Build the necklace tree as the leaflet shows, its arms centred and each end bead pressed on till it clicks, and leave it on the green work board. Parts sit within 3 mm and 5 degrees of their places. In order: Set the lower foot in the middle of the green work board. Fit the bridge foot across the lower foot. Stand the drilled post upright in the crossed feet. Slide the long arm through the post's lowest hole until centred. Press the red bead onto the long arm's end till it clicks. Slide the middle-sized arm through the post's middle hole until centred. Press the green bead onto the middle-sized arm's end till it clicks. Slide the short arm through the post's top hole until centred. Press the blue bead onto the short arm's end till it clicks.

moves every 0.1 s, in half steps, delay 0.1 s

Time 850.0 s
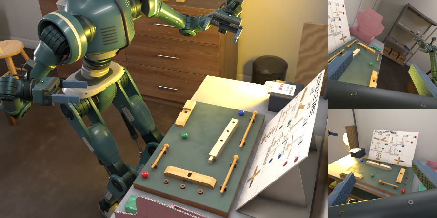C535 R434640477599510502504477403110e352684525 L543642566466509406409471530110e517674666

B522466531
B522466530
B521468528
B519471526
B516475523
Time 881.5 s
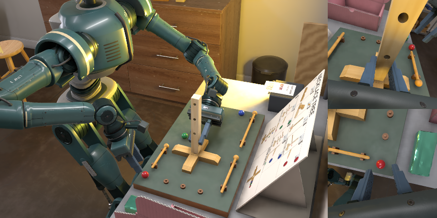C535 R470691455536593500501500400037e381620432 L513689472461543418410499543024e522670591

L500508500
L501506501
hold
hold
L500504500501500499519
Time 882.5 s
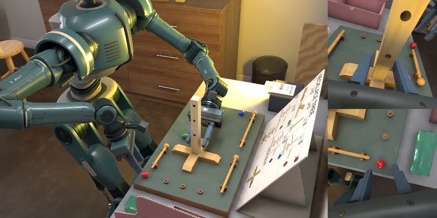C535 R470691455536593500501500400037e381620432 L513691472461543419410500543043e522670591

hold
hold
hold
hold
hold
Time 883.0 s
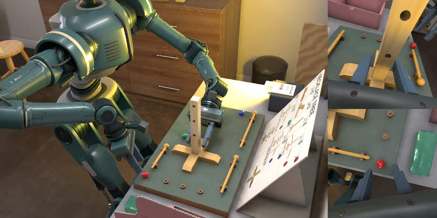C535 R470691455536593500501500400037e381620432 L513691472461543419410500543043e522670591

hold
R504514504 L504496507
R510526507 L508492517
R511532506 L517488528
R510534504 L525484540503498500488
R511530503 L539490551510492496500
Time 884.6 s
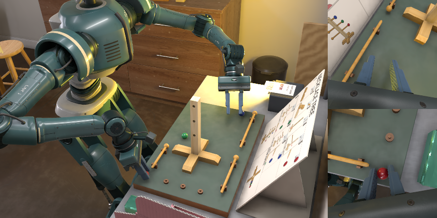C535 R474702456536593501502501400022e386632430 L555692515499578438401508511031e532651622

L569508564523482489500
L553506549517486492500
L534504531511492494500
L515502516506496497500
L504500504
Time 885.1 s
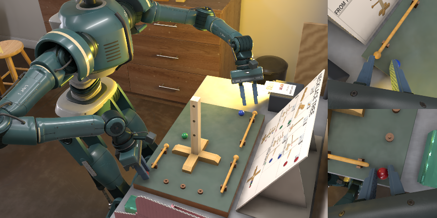C535 R474702456536593501502501400022e386632430 L569693529512587452401514501031e533647625

hold
hold
R500494500 L506512494
R500486500 L511524492
R503476500504502499500 L511530489
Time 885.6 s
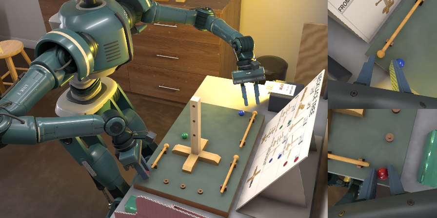C535 R474700456536593501502501400022e386631430 L570696528512587452401514501031e533648623

R506472500511504497500 L509530486
R510478502523506495500 L506528486
R516486502530508493500 L504524487
R517488500531508492500 L503516492
R517488500534508492500 L501510493500500500470
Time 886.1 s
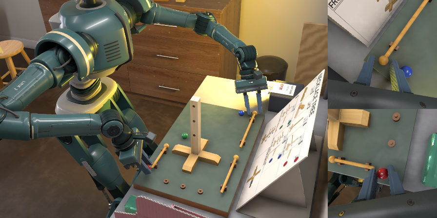C535 R477695456540590519497522402022e384626430 L572703525512587452401514501031e532651619

R516488502535508490500 L500504497
R517488500534508492500
R517488500534508492500
R517488500534508492500
R517486500534508492500
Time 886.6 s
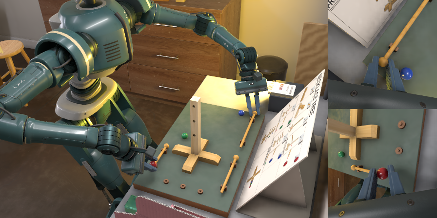C535 R482691456549576543493553415022e384625430 L572703524512587452401514501016e532651618

R517486500535508490500
R517486500534508492500
R517486500534510492500
R517486500534510492500
R517484497534508492500
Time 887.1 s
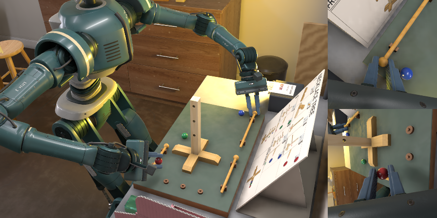C535 R487687456558554560491578438022e385629430 L572703524512587452401514501016e532651618

R517484497534508492500
R517484497534508492500
R517484497535508490500
R517484497535508490500
R517484495534508492500
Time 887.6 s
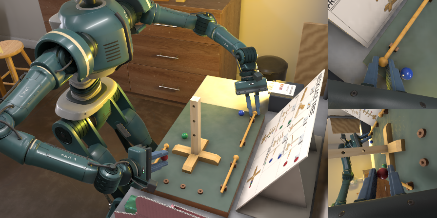C535 R491683455566527570495595468022e387635430 L572703524512587452401514501016e532651618

R517484495534508492500
R516484496533508493500
R514486494530508493500
R511490497523506495500
R507494499514504497500
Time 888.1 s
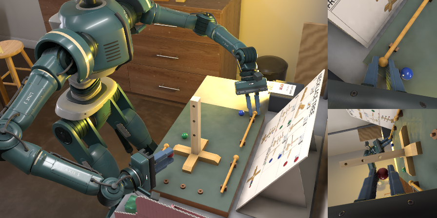C535 R495679454572503569499600497022e390643430 L572703524512587452401514501016e532651618

R504496499507502499500
hold
hold
L501496499
L500488500
L496474499
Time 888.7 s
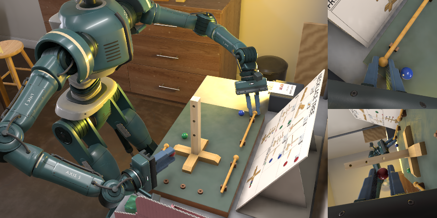C535 R496678453573500569500600500022e390643430 L572702524512587452401514501016e533651618

L486460500500500500500
L472450500501502499500
L458444497
L443442497504502499500
L436446498
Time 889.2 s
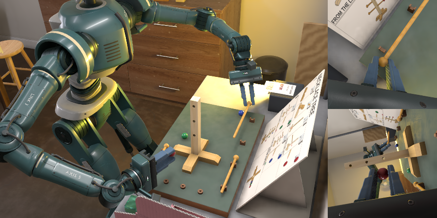C535 R496678453573500569500600500022e390643430 L563689524513587453401516502016e534645621

L434456498504502499500
L436466498504502499500
L452480500
L472490500
L486496500
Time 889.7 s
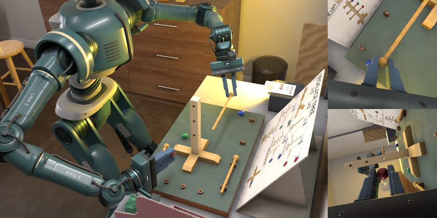C535 R496678453573500569500600500022e390643430 L548680523513588455401517503016e534642622

hold
hold
hold
L484500501
L467498504e500494506
L458496505
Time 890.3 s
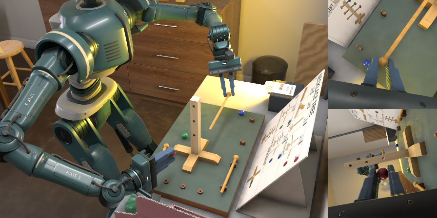C535 R496678453573500569500600500022e390643430 L545680524513588455401516503016e534642623

L455496502500498500500
L465500495
L482502487
L492502486
L494500486
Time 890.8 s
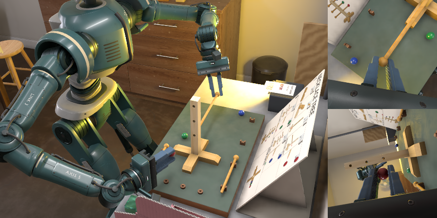C535 R496678453573500569500600500022e390643430 L537680522514588455401516502016e535642621

L496500487
L497500489
L497500491
L496500496
L494500497
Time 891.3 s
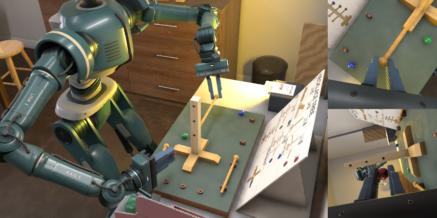C535 R496678453573500569500600500022e390643430 L536680519514588455401516502016e535642618

L493500496
L496502493
L499502490
L495500483
L489500477
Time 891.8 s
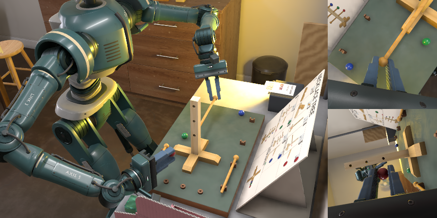C535 R496678453573500569500600500022e390643430 L534680517514588455401516502016e535643615

L489500477
L492500483
L497500491
hold
L500500500
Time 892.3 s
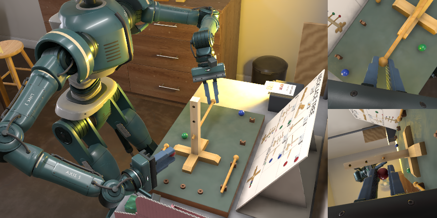C535 R496678453573500569500600500022e390643430 L532680513514588455401517502016e536643611

hold
L499500499
L496500490
L492502480
L483502466
L478502455
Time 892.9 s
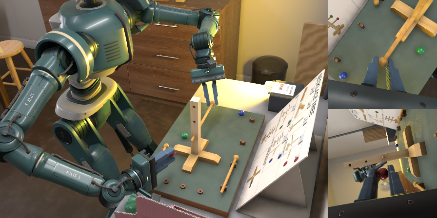C535 R496678454573500569500600500022e390643430 L530680509514588455401516502016e536643606

L475502449
L476502450
L482500462
L488500476
L493500487
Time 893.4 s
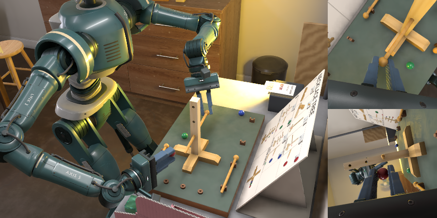C535 R496678453573500569500600500022e390643430 L525681497514588455401517502016e535644594

hold
hold
hold
R510504493503498500500
R521506487506498497500
R528508483507498496500 L500500500
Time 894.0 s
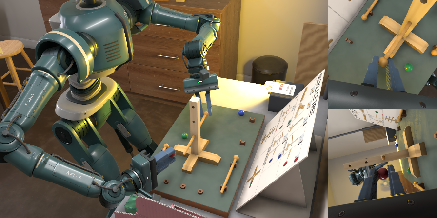C535 R497679452572499569500600501022e392647431 L525681497514588455401517502016e534644594

R533508482507498499500
R524504490504500499500
R513502502501500499500
R507500507
R507500510
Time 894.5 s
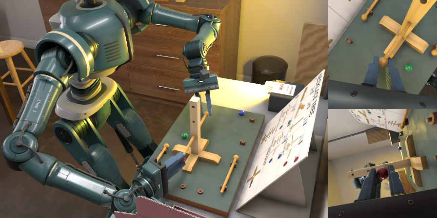C535 R503680450571495570502600505022e397653431 L525681497514588455401517502016e534644594

R506500511
R504500513
R506500511 L497500497
R506500511 L497500494
R506498514 L494500489
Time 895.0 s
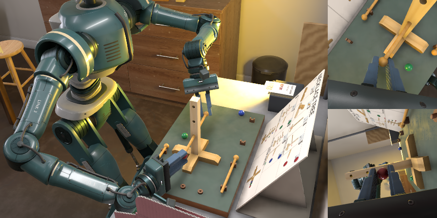C535 R505680453572495569502600505022e398653431 L525681497514589456401517502016e534644593

R507498518 L492500486
R507500521 L490500484
R505500523 L489500483
R503500517 L492500489
R501500510 L493498496
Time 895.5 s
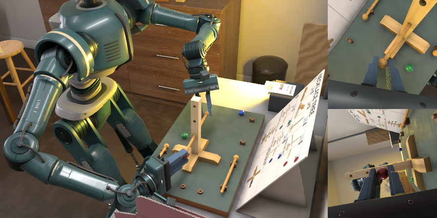C535 R505680453572495569502600505022e397653431 L525681496515589457402517502016e534643592

R500500506 L497498500
R499500501 L500500503
L500500503
L500500503499500501500
hold
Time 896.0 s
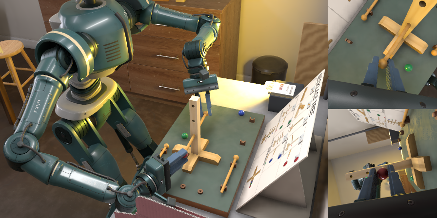C535 R505680453571495570502600505022e398653431 L524681497514588455401517502016e534644594

hold
R500500497501500499528 L501498501500500500514
hold
R499500499500500500500
hold
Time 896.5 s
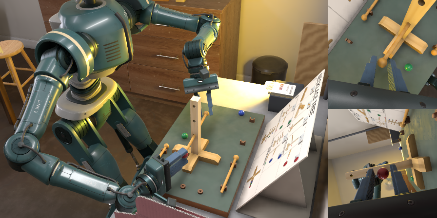C535 R505680453571494570503600506039e398654432 L525681497514588455401516502030e535644594

hold
hold
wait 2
R494500494 L499494501
R487500490 L499486507
R479498481 L497474514
